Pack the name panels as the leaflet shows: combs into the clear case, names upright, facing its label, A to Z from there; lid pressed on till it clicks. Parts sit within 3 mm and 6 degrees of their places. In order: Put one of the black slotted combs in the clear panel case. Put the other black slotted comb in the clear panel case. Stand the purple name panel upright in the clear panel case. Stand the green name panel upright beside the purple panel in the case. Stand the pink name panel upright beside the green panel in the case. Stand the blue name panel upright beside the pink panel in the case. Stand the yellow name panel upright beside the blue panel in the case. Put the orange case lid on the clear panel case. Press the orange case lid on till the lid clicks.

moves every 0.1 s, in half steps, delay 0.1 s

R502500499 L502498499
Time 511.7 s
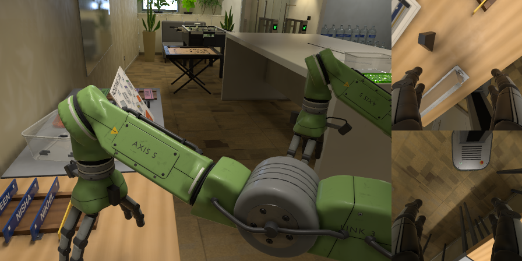C524 R573598421500600500440500420126t518426647i518574647m482574647r482426647e634562382 L458606358500600500560500580126t518574647i518426647m482426647r482574647e527558326

R502494499 L502492499
R502480499e498480501 L503478500e498482501
R503462500e500464500 L503462500e498466501
R503452500e498454501 L502452499e498454501
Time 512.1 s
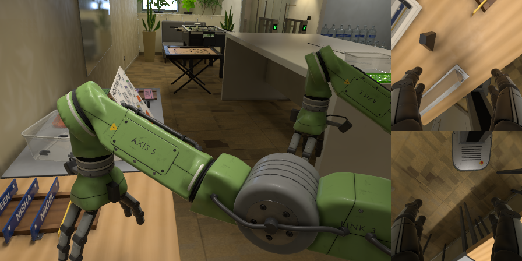C524 R573594421500600500440500420126t518426647i518574647m482574647r482426647e634558382 L458602358500600500560500580126t518574647i518426647m482426647r482574647e527555326

R504454499e498456501 L502454499e498454501
R502464499e500464500 L502462499e500460500
R502480499e498480501 L503480500e500478500
hold
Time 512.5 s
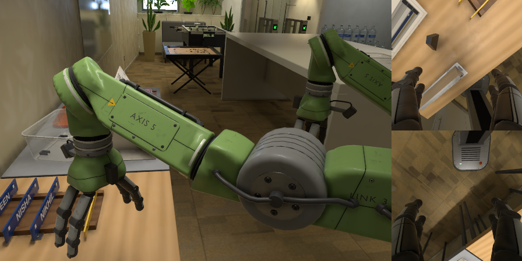C524 R573586421500600500440500420126t518426647i518574647m482574647r482426647e634550382 L458595358500600500560500580126t518574647i518426647m482426647r482574647e527547326

hold
hold
hold
R503508524510492496500t500502500i500499500m500499500r500501500 L503496500500504500500t500498500i500502500m500502500r500498500
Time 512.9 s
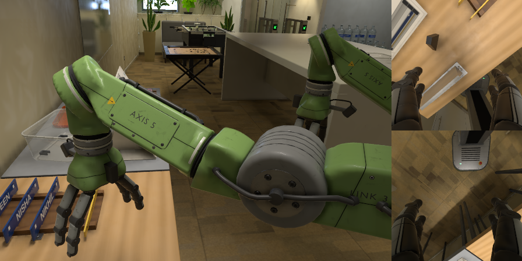C524 R573587421500600500440500420126t518426647i518574647m482574647r482426647e634551382 L458595358500600500560500580126t518574647i518426647m482426647r482574647e527547326

R504518550521484490500t500507500i500493500m500493500r500507500 L501496502500510500500t500493500i500507500m500507500r500493500
R504522563526480488500t500512500i500488500m500488500r500512500 L500498506500518500500t500488500i500512500m500512500r500488500
R504524565528478486500t500511500i500489500m500489500r500511500 L497498508500522500500t500489500i500511500m500511500r500489500
R505528588535472480500t500508499i500490499m500490499r500510499 L497498508500524500500t500492500i500511500m500511500r500489500
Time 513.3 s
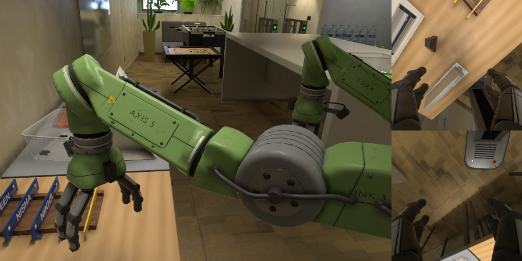C524 R574591433507598516452517414109t518438647i518562647m482562647r482438647e631554384 L458595360500600500568500573109t518562647i518438647m482438647r482562647e526547327

R507534611543466470500t500506500i500489500m500489500r500511500 L498496507500524500500t500494500i500511500m500511500r500489500
R509536625546462465500t500505500i500489500m500489500r500511500 L498496507501524502500t500495500i500511500m500511500r500489500
R510534627545460463500t500506500i500488500m500488500r500512500 L498496510501524502500t500495500i500511500m500511500r500489500
R511530625544460462500t500507500i500489500m500489500r500511500 L499498508500524500500t500493500i500511500m500511500r500489500
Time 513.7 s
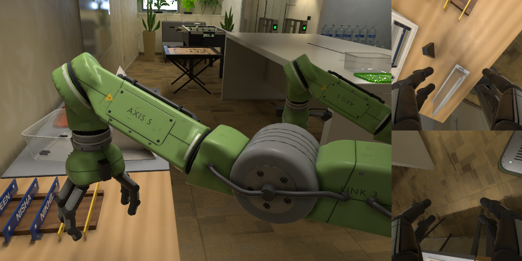C524 R575598458520586547482550415088t518445647i518549647m482549647r482451647e625561388 L457594361500600500580500560088t518555647i518451647m482451647r482549647e525547328

R513526624542460460500t500508500i500488500m500488500r500511500 L498496507500524500500t500492500i500511500m500511500r500489500
R516524622541460459500t500508500i500488500m500488500r500512500 L498496507500524500500t500491500i500512500m500512500r500489500
R518522617540458457500t500509500i500495500m500495500r500505500 L498496507500524500500t500491500i500512500m500512500r500488500
R521520612538458456500t500509500i500495500m500495500r500505500 L498496507500524500500t500491500i500512500m500512500r500488500
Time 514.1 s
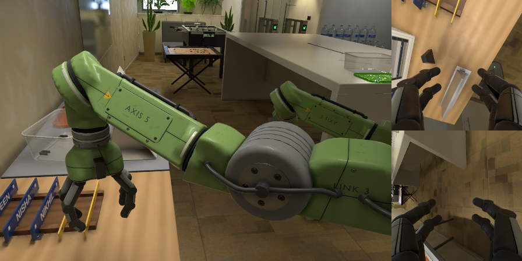C524 R578603484525563574522570432065t518456647i518536647m482536647r482463647e622568390 L456594363500600500589500545064t518544647i518464647m482464647r482536647e524547329

R523516608536458456500t500509500r500503500 L498496507500524500500t500492500i500512500m500512500r500488500
R526512602534458454500t500503500i500493499m500493499r500507499 L499496508500524500500t500489500i500506500m500506500r500494500
R529510597533456455500t500514497i500476494m500476494r500524494 L499496508500524500500t500488500i500506500m500506500r500494500
R534510587529456454500t500504500i500501500m500501500r500500499 L497496508500524500500t500487500
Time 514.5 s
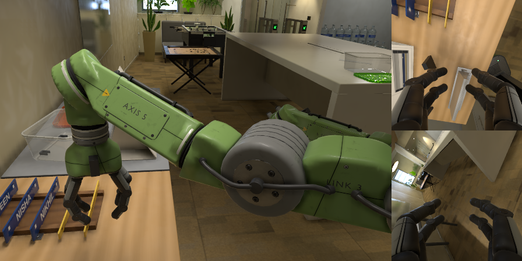C524 R582605507517536592560570461045t518466646i518527645m482527645r482473645e622572392 L455593365500600500596500529040t518531647i518475647m482475647r482526647e523546330

R539508578526454454500i500507501m500507501r500494501 L498496507500524500500t500492498i500515496m500515496r500485496
R541504565523454453500t500496501 L498496507501524502500t500498500i500501500m500501500r500499500
R543502553522454452500 L498496507501524502500t500499500
R546500540518454450500 L498498507500524500500
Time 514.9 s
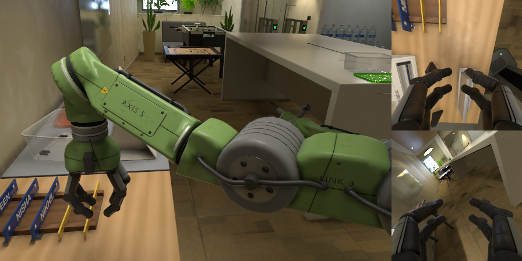C524 R589606522496518598587548495050t518467646i518533646m482533646r482468646e625575393 L454593367500600500599500512028t518524647i518480646m482480646r482520646e521546331

R551500527513454448500 L498496507500524500500
R554500514509454450500 L498498504500520500500r500501500
R555498502509454450500 L500496503500514500500
R556496488506456449500 L500498500
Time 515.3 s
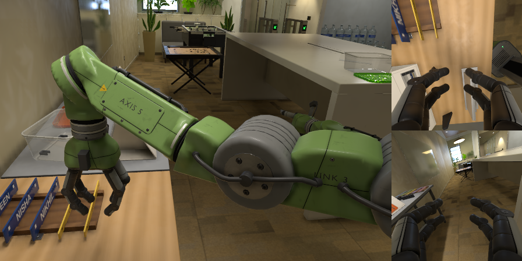C524 R598606526470516594595513528051t518466646i518534646m482534646r482467646e628575393 L454593368500600500600500498030t518523647i518478647m482478647r482523647e520546332

R556498475503456449500
R556498464501456446500
R558496457499456445500
R559494451497458444500 L502498499
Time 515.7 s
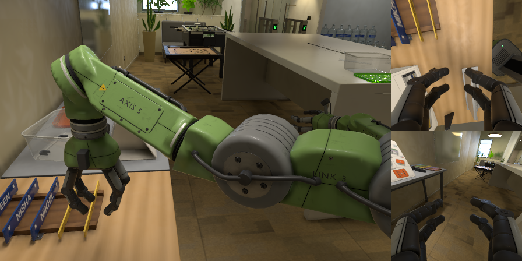C524 R609606519452530582581479555051t518466646i518534646m482534646r482467646e630572392 L454593368500600500600500497030t518523647i518478647m482478647r482523647e520546333

R559494446494458444500
R559494440492458446500
R561496436488456444500
R561494433485456444500
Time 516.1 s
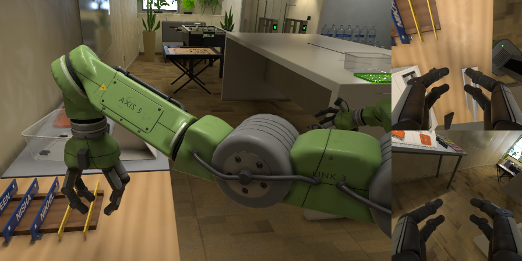C524 R621606506446554565547456576051t518466646i518534646m482534646r482467646e631568393 L454593369500600500600500497030t518523647i518478647m482478647r482523647e520546333

R563494432485456444500
R563494429484456445500
R563494426481456445500
R562492425478456445500
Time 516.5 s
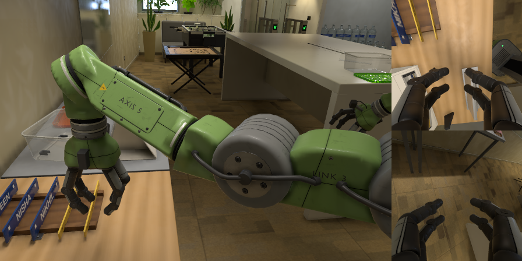C524 R635606491456579543503454589051t518466646i518534646m482534646r482467646e633564394 L454593369500600500600500497030t518523647i518478647m482478647r482523647e520546333

R565490425477454446500
R565490422472454447500
R566490421471454448500
R566486421468452451500
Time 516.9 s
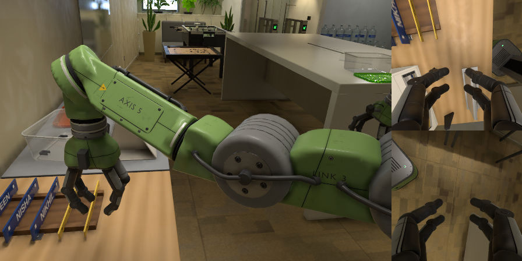C524 R649605475480597517461476589051t518466646i518534646m482534646r482467646e633560394 L454593369500600500600500497030t518523647i518478647m482478647r482523647e520546333

R562486425469456455500
R539490453478472472500
R513496481489488488500
hold
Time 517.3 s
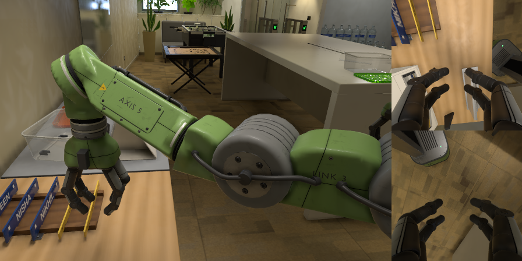C524 R659603464499600500440499580051t518466646i518534646m482534646r482467646e632558394 L454593368500600500600500497030t518523647i518478647m482478647r482523647e520546333

hold
hold
hold
L502498496
hold
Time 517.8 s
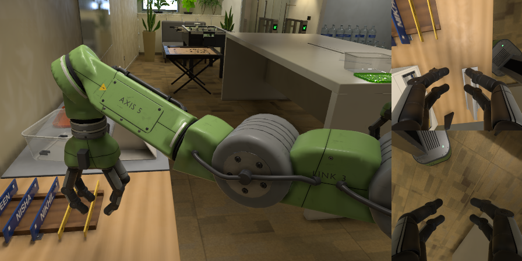C524 R659603464500600500440500580051t518466646i518534646m482534646r482467646e632558394 L454593369500600500600500497030t518523647i518478647m482478647r482523647e520546333

L502498496
L503498497
hold
hold
hold
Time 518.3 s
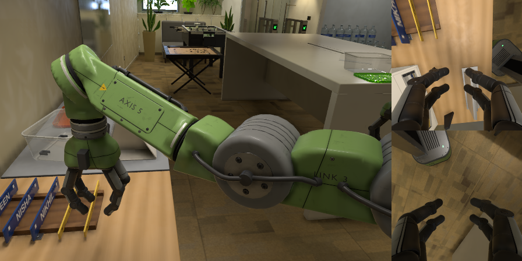C524 R658603464500600500440500580051t518466646i518534646m482534646r482467646e632558394 L454593368500600500600500497030t518523647i518478647m482478647r482523647e520546332

Le500492500
hold
hold
hold
hold
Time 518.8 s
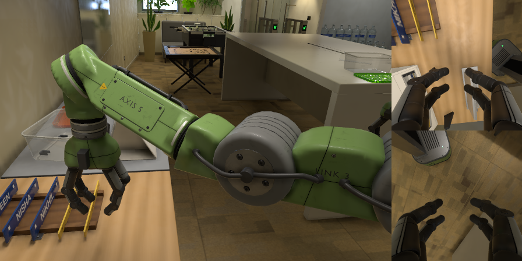C524 R658603464500600500440500580051t518466646i518534646m482534646r482467646e632558394 L454593368500600500600500497030t518523647i518478647m482478647r482523647e520545332

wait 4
L500498500
hold
L498498501
L500498500502500499500
hold
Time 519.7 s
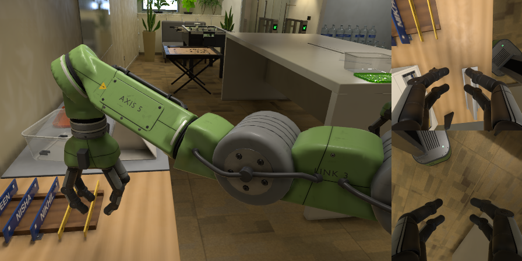C524 R658603464500600500440500580051t518466646i518534646m482534646r482467646e632558394 L453592369500600500600500497030t518523647i518478647m482478647r482523647e520544333

L502498496500500500500
L503500495
hold
hold
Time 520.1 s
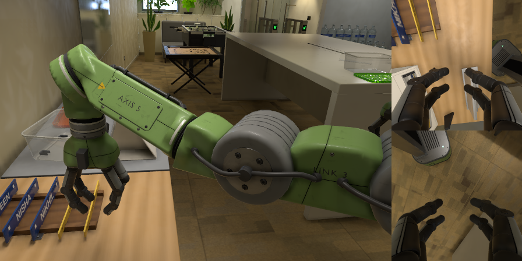C524 R658603464500600500440500580051t518466646i518534646m482534646r482467646e632558394 L454593368501600500600499497030t518523647i518478647m482478647r482523647e520545332

L503498497
hold
hold
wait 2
Re500502500 Le500488500
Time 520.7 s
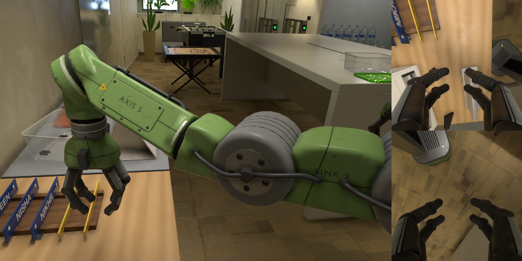C524 R658603464500600500440500580051t518466646i518534646m482534646r482467646e632558394 L454593368501600500600499497030t518523647i518478647m482478647r482523647e520545332

L500498500
hold
L503500497
R502498499
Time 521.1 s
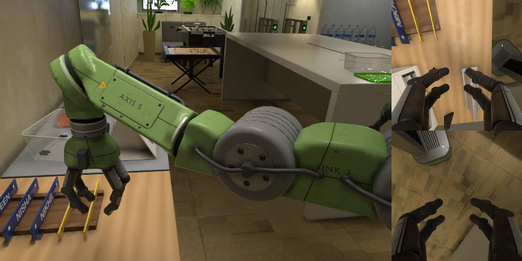C524 R658603464500600500440500580051t518466646i518534646m482534646r482467646e632558394 L454593368501600500600499497030t518523647i518478647m482478647r482523647e521543332

hold
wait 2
B501499501
B502496502
B504492505
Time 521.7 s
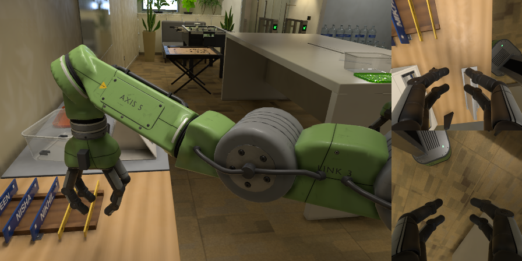C524 R658603465500600500440500580051t518466646i518534646m482534646r482467646e632558395 L454593368501600500600499498030t518523647i518478647m482478647r482523647e521543333

B506488507
B509484509
B511481511
B512477513
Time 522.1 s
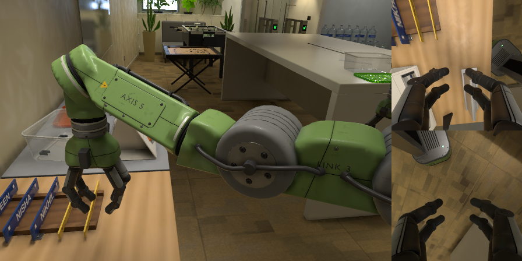C524 R656603471500600500438500579051t518466646i518534646m482534646r482467646e631558402 L454593370501600500600499500030t518523647i518478647m482478647r482523647e522543337

B514474516
B516470518
B518467520
B520464521
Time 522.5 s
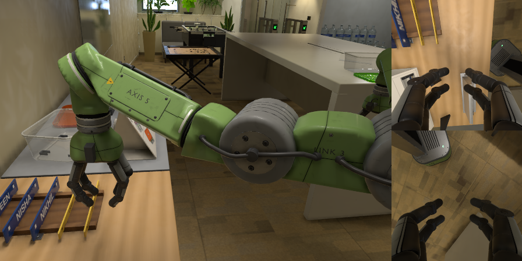C524 R652603486500600500435500576051t518466646i518534646m482534646r482467646e630558416 L454593375501600500600499504030t518523647i518478647m482478647r482523647e524543346

B522461523
B524458525
B525454527
B527452529
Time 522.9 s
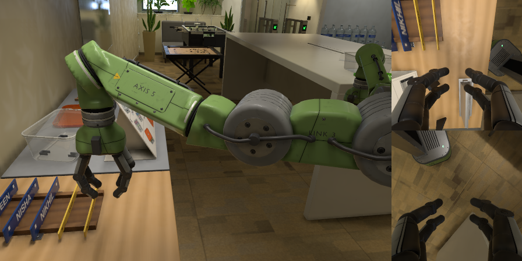C524 R643603506500600500430500571051t518466646i518534646m482534646r482467646e626558436 L454593383501600500599499511030t518523647i518478647m482478647r482523647e525543359

B529449530
B530447532
B531445533
B533443534
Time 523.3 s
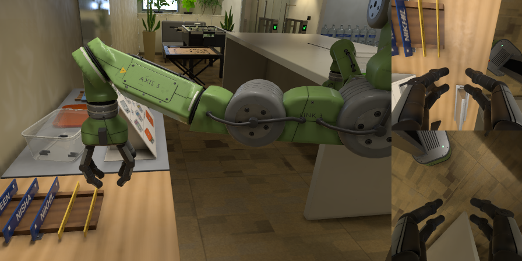C524 R631603533500600500424500565051t518466646i518534646m482534646r482467646e620558462 L453593393501600500598499520030t518523647i518478647m482478647r482523647e526543375

B534440535
B535438537
B536437538
B537436538
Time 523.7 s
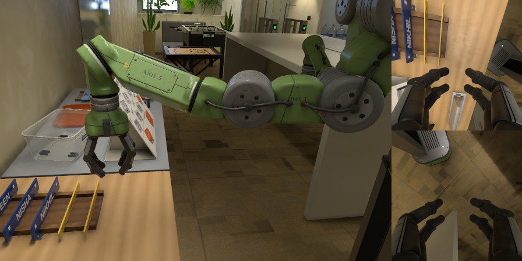C524 R613603562500600500418500557051t518466646i518534646m482534646r482467646e609558490 L451593404501600500595499530030t518523647i518478647m482478647r482523647e525543395

B537435539
B538433540
B539432541
B540432541
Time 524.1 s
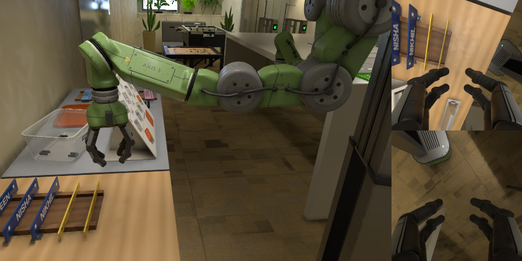C524 R591603591500600500412500547051t518466646i518534646m482534646r482467646e595558520 L447592417500600500591499540030t518523647i518478647m482478647r482523647e522543415

B540432541
B540431541
B540430542
B540431542
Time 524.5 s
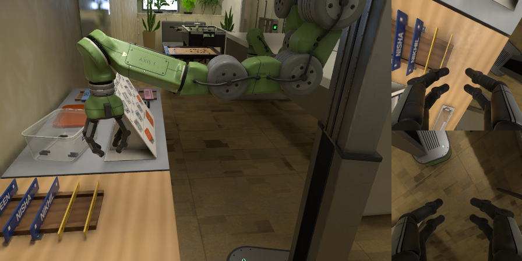C524 R563603619500600500407500536051t518466646i518534646m482534646r482467646e576558549 L441593429500600500586499551030t518523647i518478647m482478647r482523647e516543436

B540431542
B540431541
B539431541
B539432540
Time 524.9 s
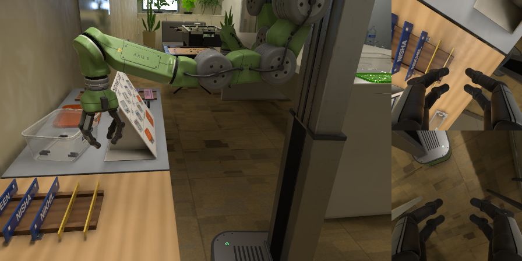C524 R533603644500600500403500525051t518466646i518534646m482534646r482467646e553558575 L434592440500600500579499561030t518523647i518478647m482478647r482523647e507543456

B538434540
B538435539
B537436538
B536438537
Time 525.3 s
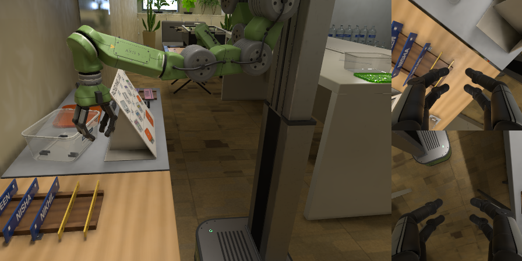C524 R501603664500600500401500513051t518466646i518534646m482534646r482467646e529558598 L426592450500600500572499570030t518523647i518478647m482478647r482523647e497543475

B534440536
B533442535
B532443534
B531446533
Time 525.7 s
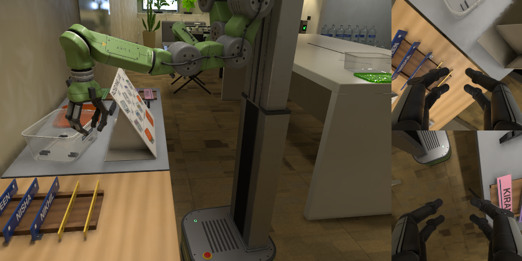C524 R470603678500600500400500503051t518466646i518534646m482534646r482467646e506558616 L418593458500600500564499577030t518523647i518478647m482478647r482523647e487543490

B529448531
B528451529
B526453528
B525456526
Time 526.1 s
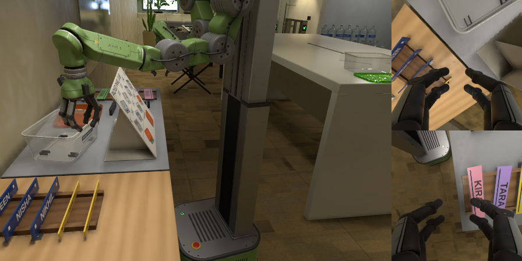C524 R443603688500600500400500494051t518466646i518534646m482534646r482467646e485558629 L410592465500600500557499582030t518523647i518478647m482478647r482523647e476543502

B523459524
B521462523
B519466521
B517469519
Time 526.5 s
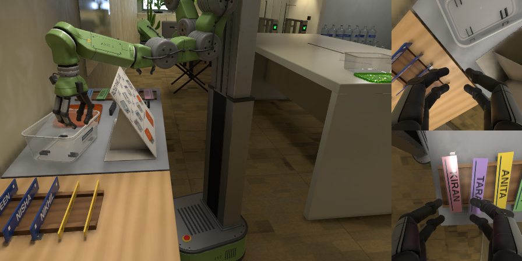C524 R421603694500600500401500487051t518466646i518534646m482534646r482467646e468558638 L404593469500600500551499586030t518523647i518478647m482478647r482523647e468543510

B515472516
B513475514
B512479512
B510483511
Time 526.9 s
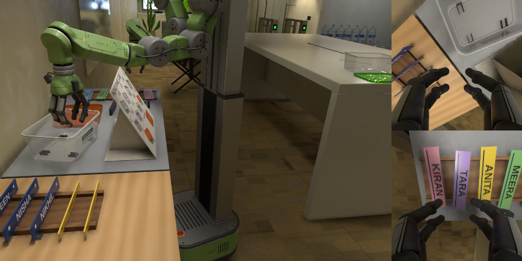C524 R407603698500600500401500483051t518466646i518534646m482534646r482467646e456558643 L400593472500600501548499588030t518523647i518478647m482478647r482523647e462543515

B507486509
B505490506
B503494503
hold
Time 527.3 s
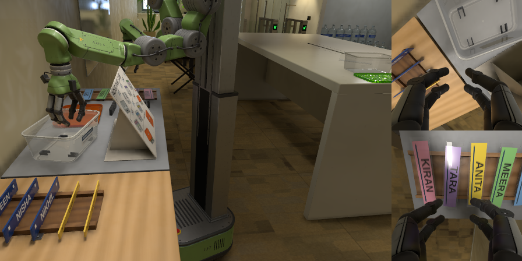C524 R399603699500600500402500481051t518466646i518534646m482534646r482467646e452558645 L398593473500600501546499589030t518523647i518478647m482478647r482523647e459543518

hold
hold
hold
hold
